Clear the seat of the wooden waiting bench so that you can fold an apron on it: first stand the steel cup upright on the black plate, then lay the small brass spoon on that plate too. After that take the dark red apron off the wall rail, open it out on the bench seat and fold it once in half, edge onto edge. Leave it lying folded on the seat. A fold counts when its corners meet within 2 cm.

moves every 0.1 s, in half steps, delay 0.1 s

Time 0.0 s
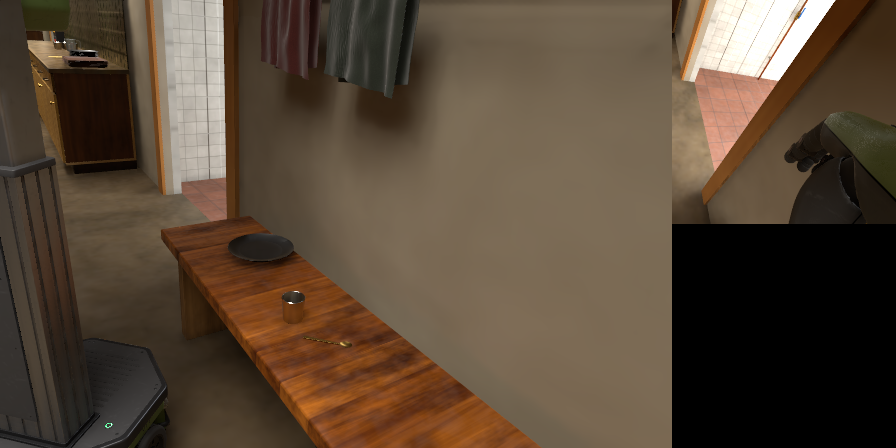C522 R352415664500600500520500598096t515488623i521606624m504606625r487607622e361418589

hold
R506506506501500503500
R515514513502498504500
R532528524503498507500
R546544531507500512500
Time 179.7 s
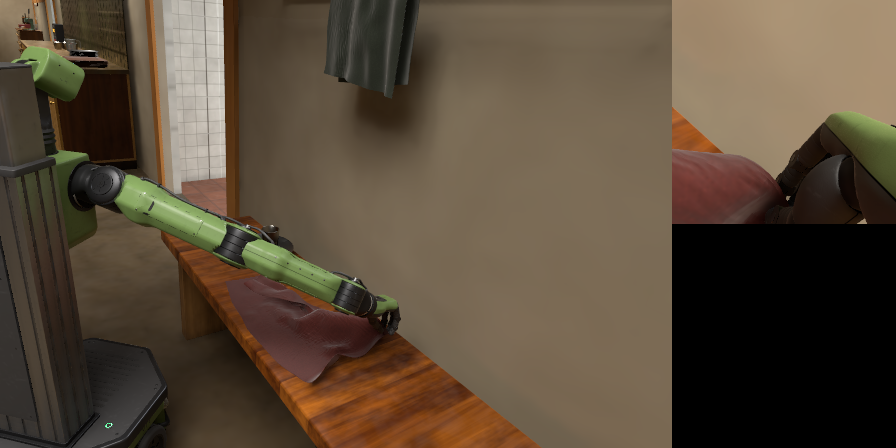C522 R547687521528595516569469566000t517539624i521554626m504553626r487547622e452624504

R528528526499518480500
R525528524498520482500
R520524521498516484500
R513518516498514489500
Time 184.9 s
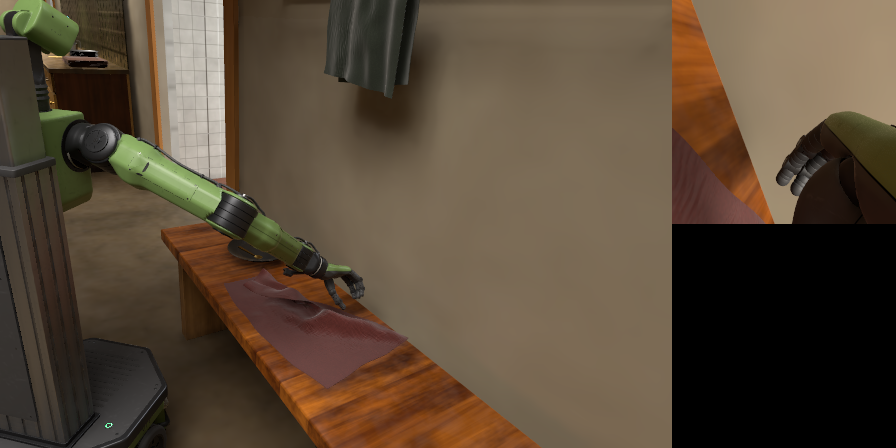C522 R519687557552582474559488580046t515516624i521577625m504577625r488578622e449605500

R454510517493494500500
R476504508
hold
R498500499500500500500
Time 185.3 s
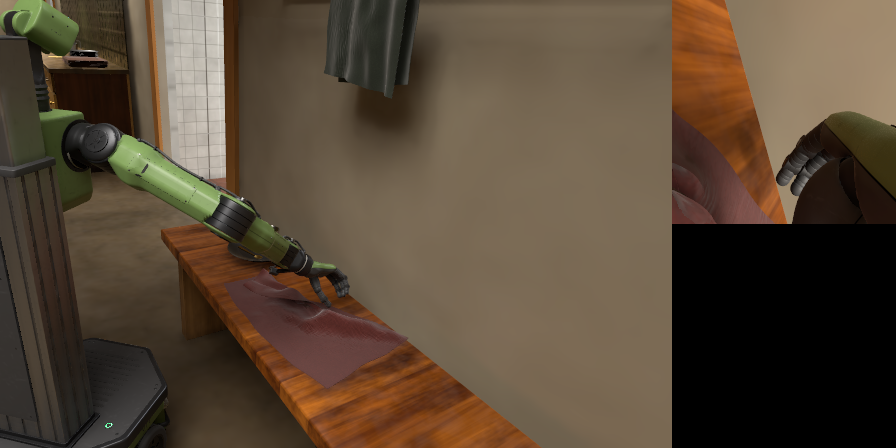C522 R513688559552581472557491582046t515516624i521577625m504577625r488578622e449606500

hold
R501502498
R510510500500496500500
R518520498499494502500
R521530495499494502500
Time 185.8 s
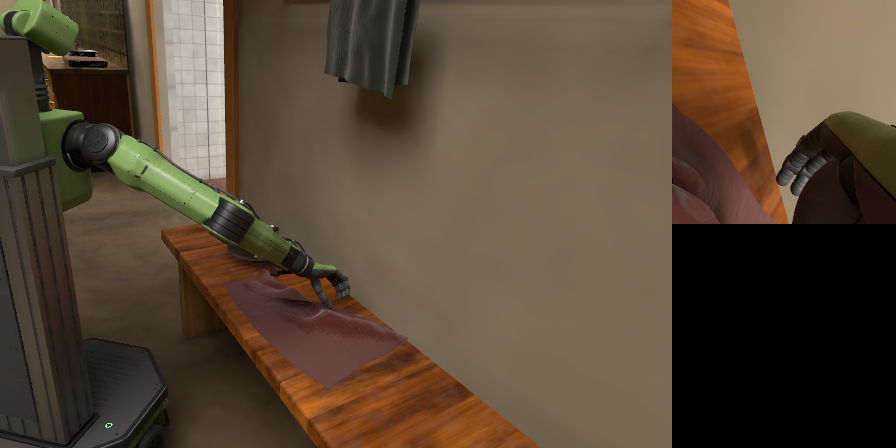C522 R514690559552581473556492583046t515516624i521577625m504577625r488578622e448607500

R518534495501494503500
R511530498
R504522501
R501518503
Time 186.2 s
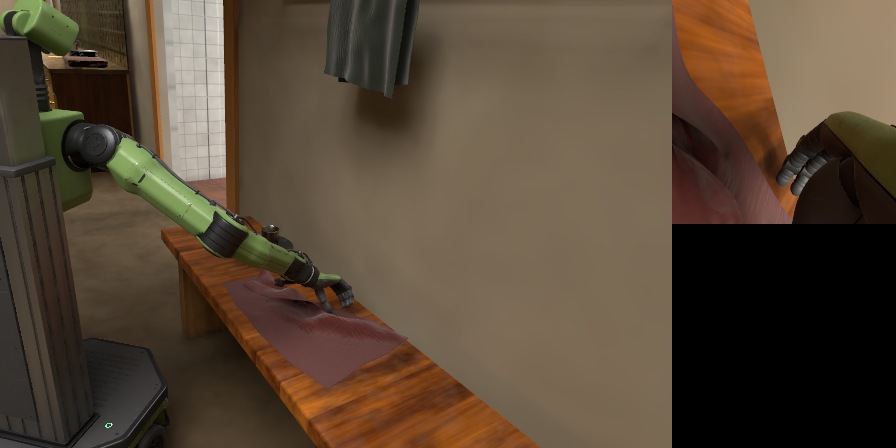C522 R517697558552581475553492584046t515516624i521577625m504577625r488578622e444616500

R499516502
R499510502502500501500
hold
hold
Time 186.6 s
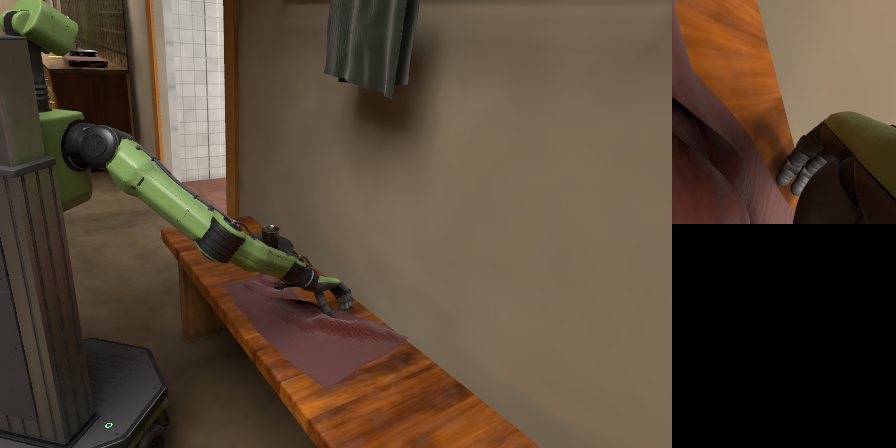C522 R517700558552582475553492585046t513516624i521577625m504577625r488578622e442620502

Rt503500501
Rt503505500i500496500m500496500r500495500
Ri500495500m500495500
Rt502505500i500495500m500495500r500495500
Rt502505500i500495500m500495500r500495500
Ri500495500m500496500
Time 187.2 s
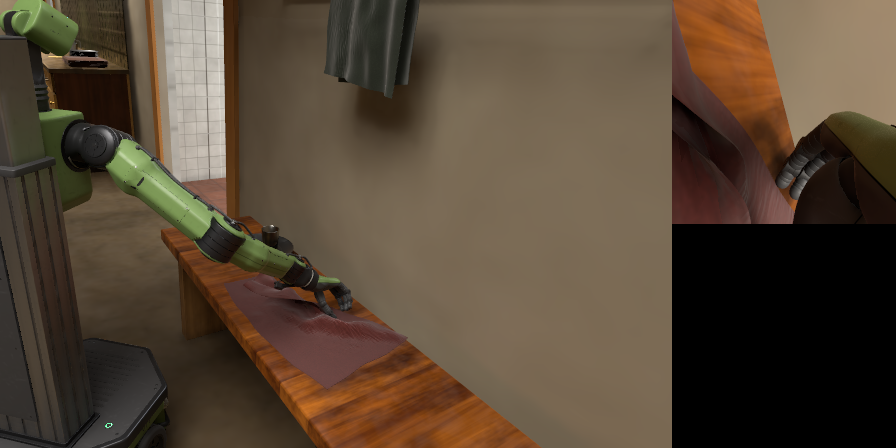C522 R517700558552582475553492585039t513519624i521574625m504572625r488573622e443620502

R501502498t502504500i501495500
Ri501497500r500495500
Rt502511498i500493498m500496499r500495500
Rt502519495i500488497m501494498r500495500
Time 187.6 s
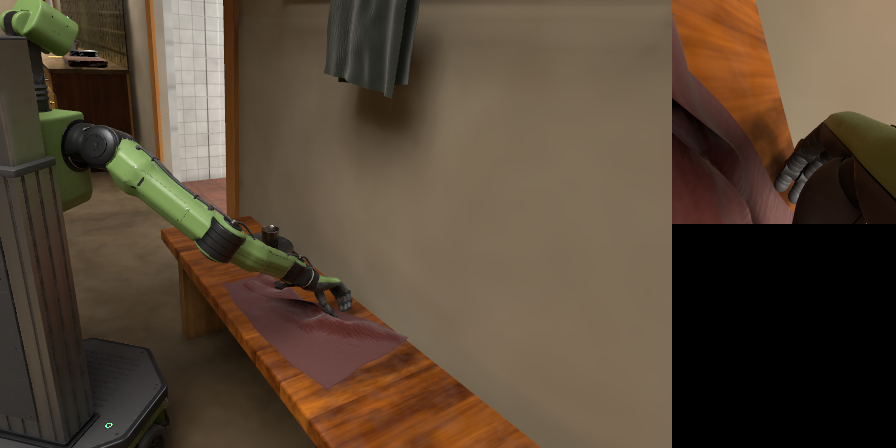C522 R517699559552582475553492585031t514524624i521571626m504568625r488567622e443620502

Rt502518495i500488497m501494498r500497500
Rt501508498i500494499m500496499r500497500
Rt501506499i500494499m500496500r500497500
Rt500505499i500495499m500496500r500497500
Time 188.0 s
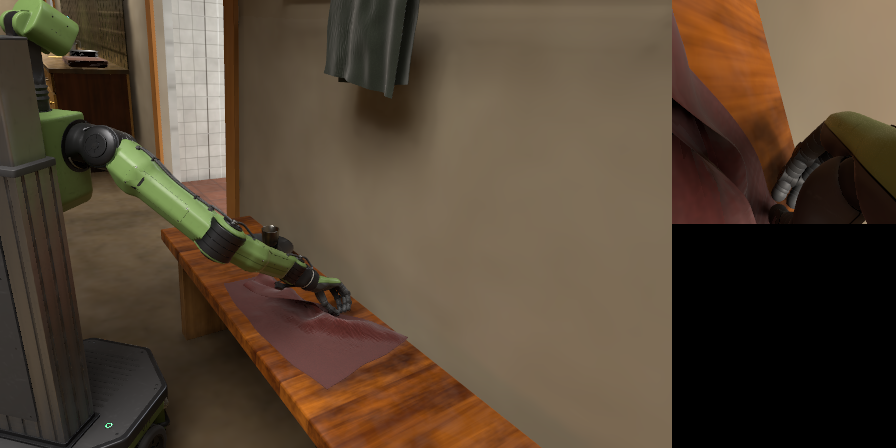C522 R517700558552582475553492584004t516541620i521559623m504562623r488562622e443620502

Rt500506498i500494499m500496500r500497500
Rt500506498i500495499m500496499r500496500
Ri500494499m500496500r500496500
Rt501505498m500497499
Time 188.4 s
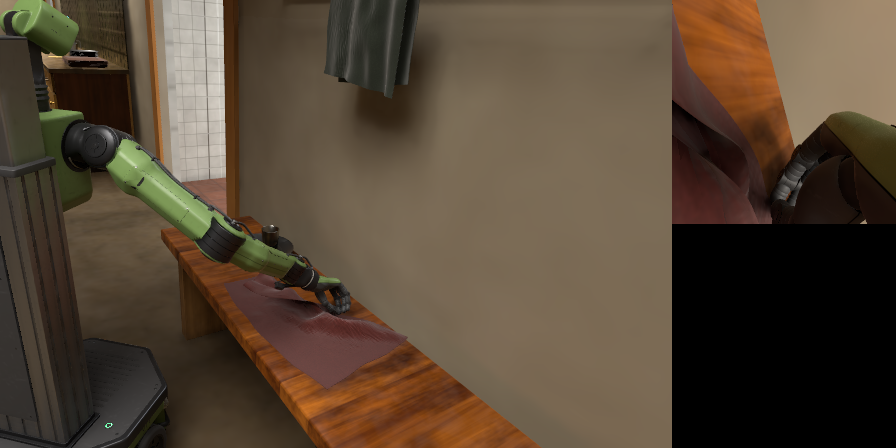C522 R517700558552582475553492584000t516545619i521556623m504557623r488559622e443620502

Rt501504499m500498500r500497500
Rt499492505i500502502m500500502r500495500
Ri500501502m500500503r500494500
Rt499496504i500500502m500498502r500494499
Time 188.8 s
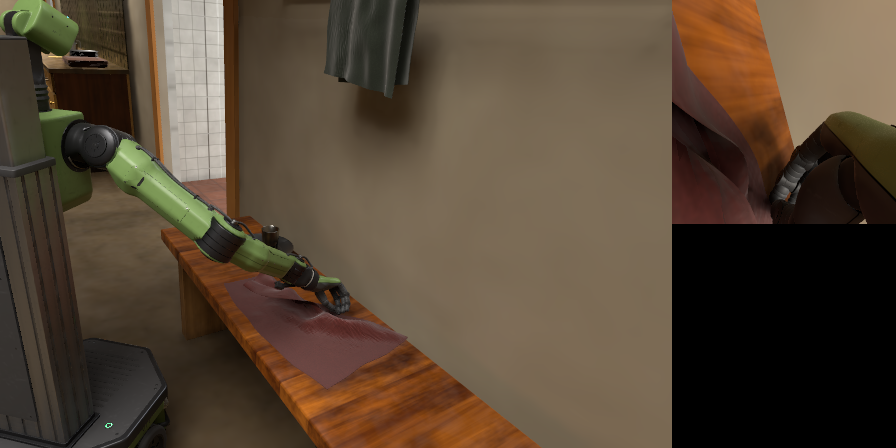C522 R517699559552582475553492584000t516544621i521555624m504554624r488554622e443620502

Rt500502501i500498501m500496500r500495499
Rt500505500i500496500m500494499
Rt500506500i500495500m500495500
Rt500505500i500495499m500496500
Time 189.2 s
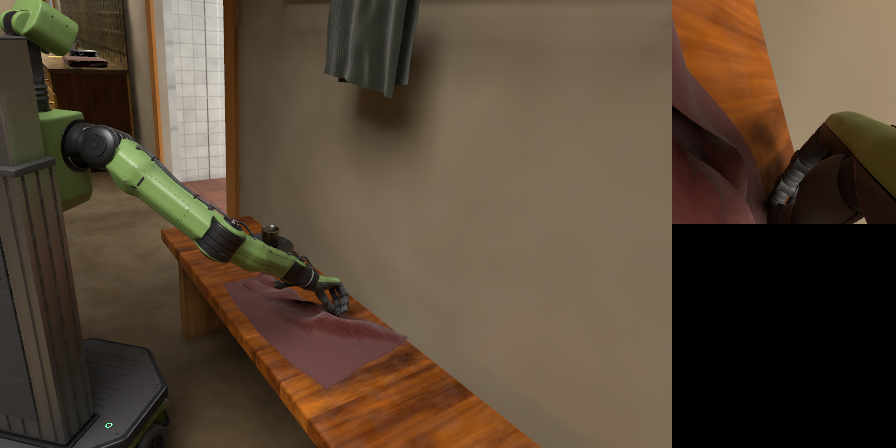C522 R517699559552582475553492585000t515541625i521554626m504551625r488547621e443620502

Rt500506500i500494499m500497500
Rt501508497m500498498
Rt501517494i499489496m500494497
Rt502525490i499485494m501492496
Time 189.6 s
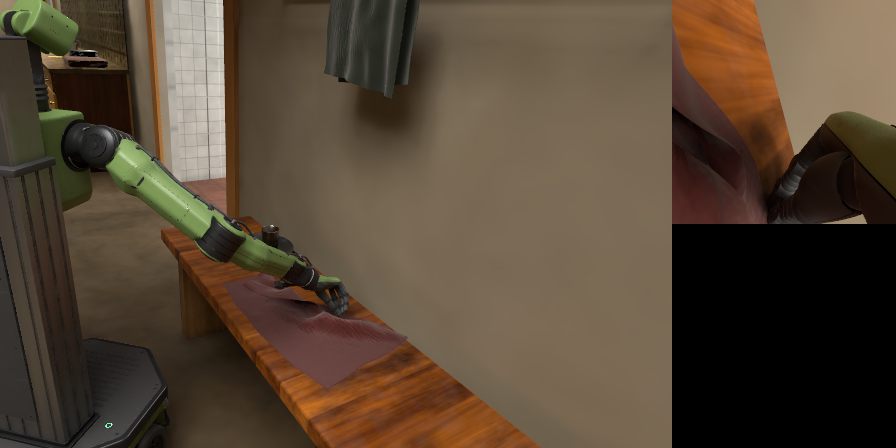C522 R517699559552582475553492584000t515543626i521552626m504549626r488547621e443619502

Rt503525489i499484493m501492496
Rt503524490i498484493
Rt502524490
Rt502520491i494490495
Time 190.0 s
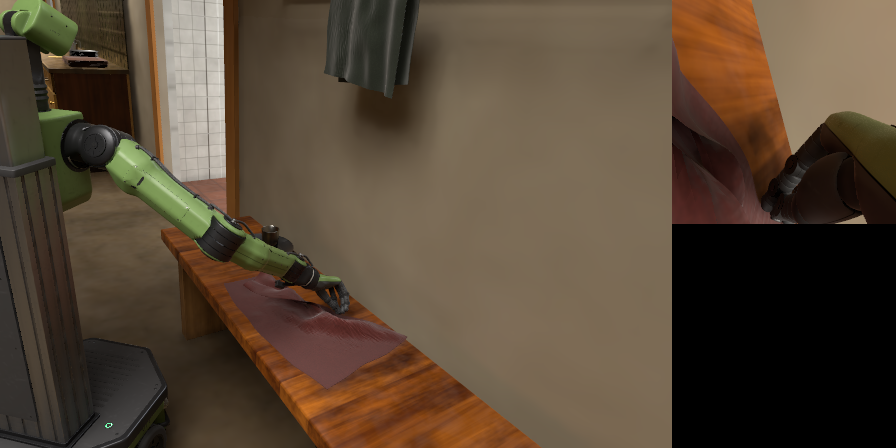C522 R517699559552582475553492584000t515549624i526546624m504548626r488547621e443619502

Ri494491496
Rt503519492
Ri498488495
Rt505519492
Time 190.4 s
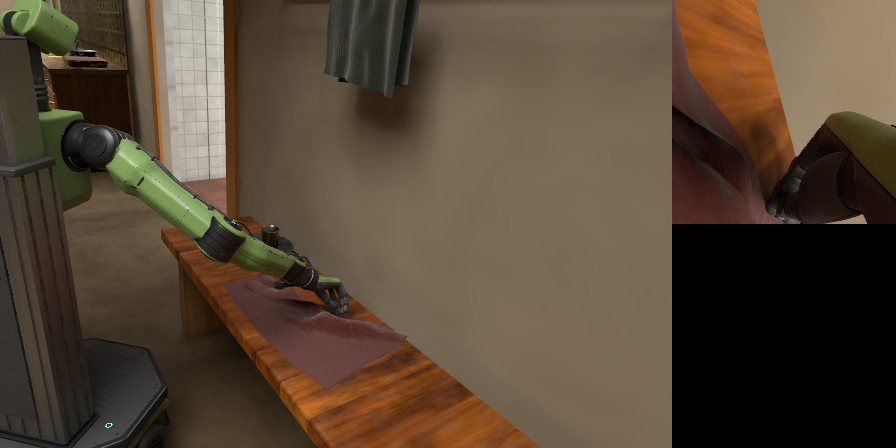C522 R517699558552582475553492584000t512550623i520548625m503549626r488547621e443620501

hold
hold
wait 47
R502490501498500499500
R502478501
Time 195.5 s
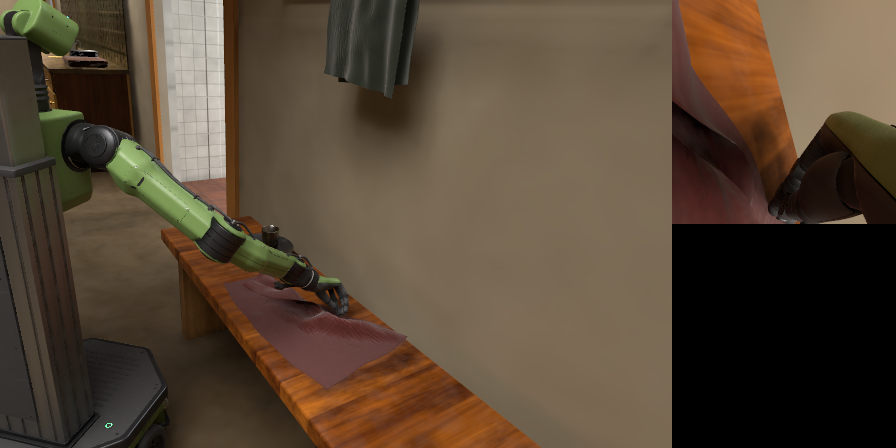C522 R517700558552582475553492584000t511549623i518548625m503550626r488547621e443620502

R499476494
R495480487
R490490479496502502500
R490498476t504493501i503503501m501501499r500504500
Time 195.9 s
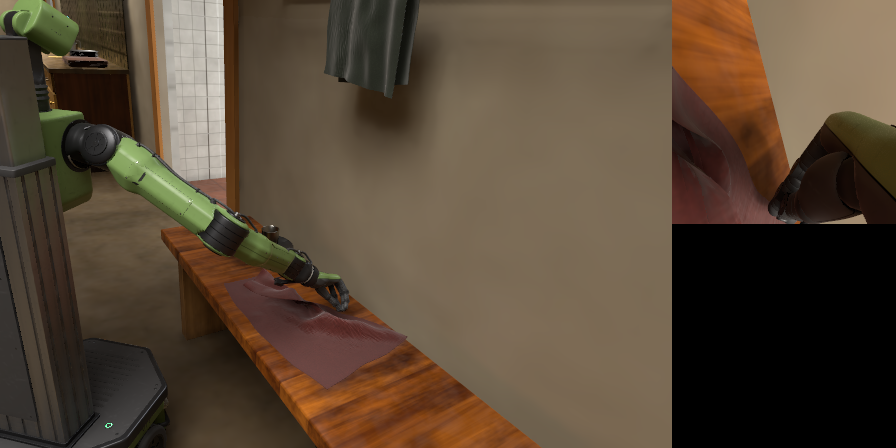C522 R517695557552581474553493585000t511550623i518548625m503550626r488547621e445614500

R491506474498500503500t503493500i504503501m500501499
R491512477499500504500m500501500
R495518487t501494500i502503501
R498520496t500496500m499501501
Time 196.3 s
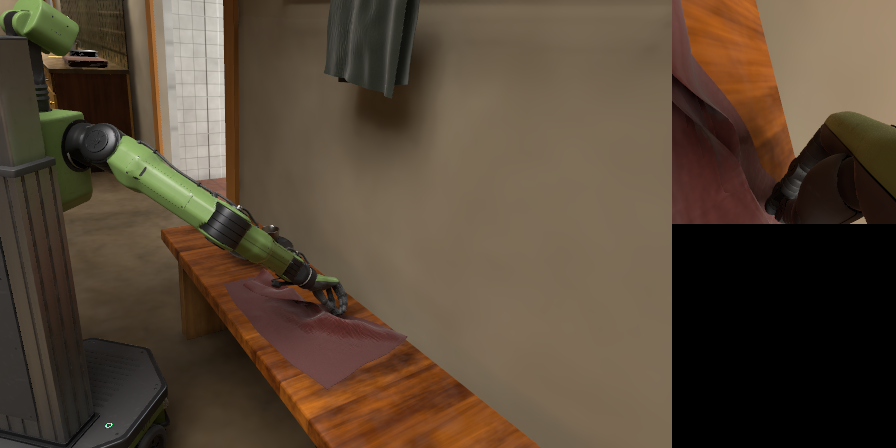C522 R515697552550582473554496584000t512547622i522547625m503550626r488551621e446611497

R500514500t501502500i501499500m500497500r500496500
Rt502510498i500495498m500494499
Rt503518495i499491496m501492497
Rt504520493i497491496m502492496r500499500
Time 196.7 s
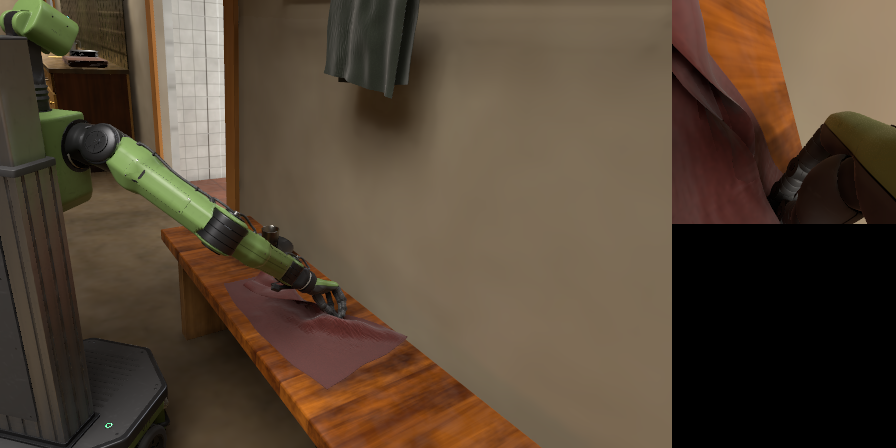C522 R515699551549582472554496584000t513548622i523546624m502549626r488548621e445613498

hold
hold
hold
Rt504517493i496491496m502492496
hold
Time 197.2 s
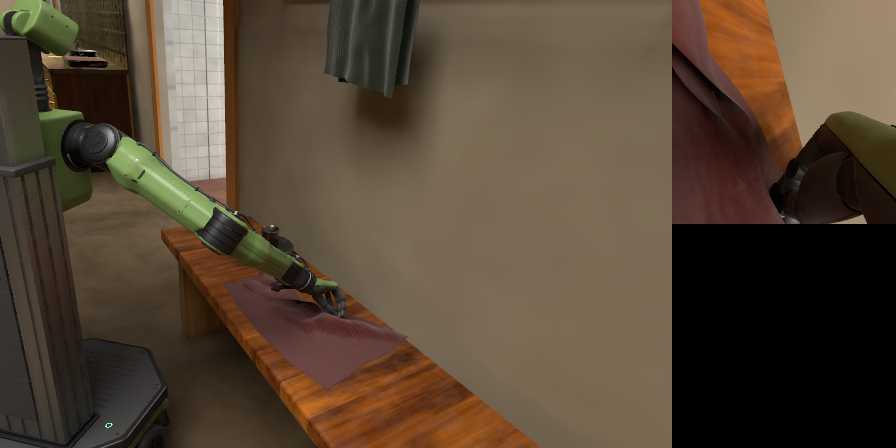C522 R515699551549583472554496584000t513551623i523545624m502548626r488547621e445613497

Rt501492501i499506502m501503499r500504500
Rt501492501
Rt500492501i501504502
Rt500492501
Rt501506499i500496498m501493499r500496500
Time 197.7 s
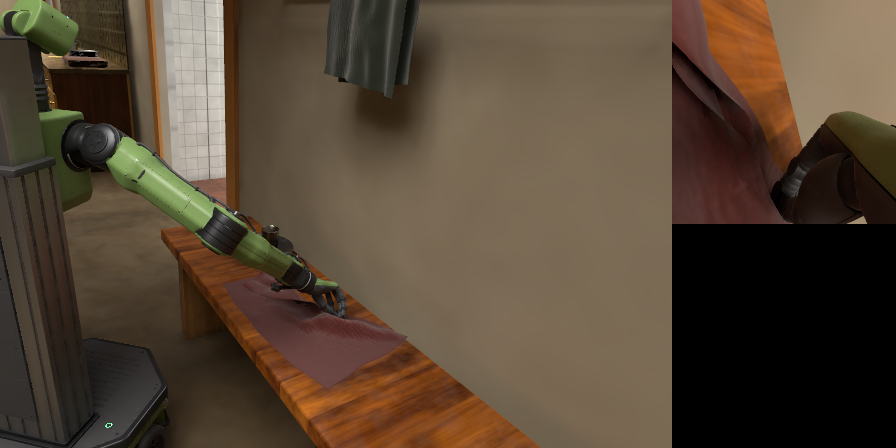C522 R515699551549582472554496584000t513550622i522547625m503551625r488551621e445613497

Rt502514495i499491496m501491497
Rt503518493i498490495m501490496
hold
R508504510501500498500i496493497
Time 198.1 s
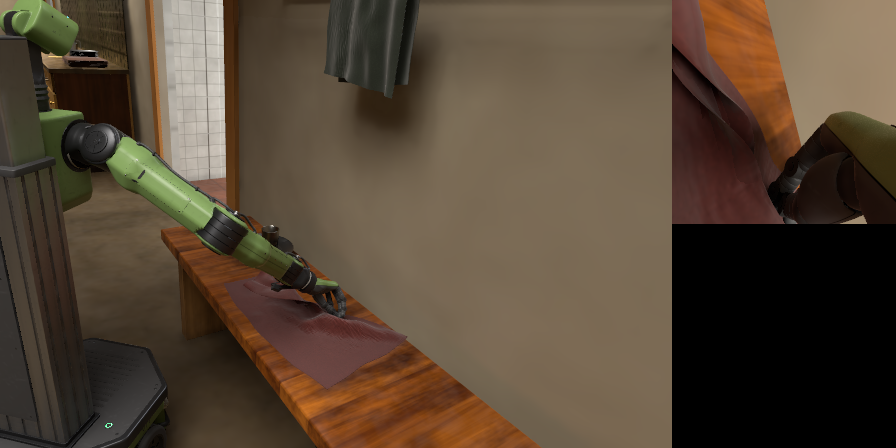C522 R515699551549582472554496584000t514553622i524544623m502548626r488547621e445613498

R519502522503500495500t503514494m502494497
R526502532503500495500
R529504536503500495500i495493497
R532504539503500495500
